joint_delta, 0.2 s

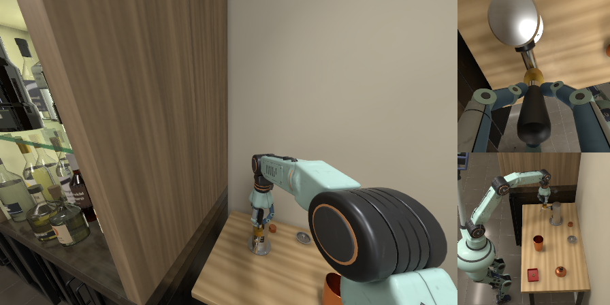R joints -7 27 71 -1 74 166, 556 68 252, 0 0 -100, -93 -36 0, 21, tips 0 -17 146, 15 9 147, -17 9 146. Torso joints 258. Camera 67 207 727, 94 -3 -34, -3 -100 0

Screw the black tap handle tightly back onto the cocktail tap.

R500500499499500351503t500497500i503501500m498502500
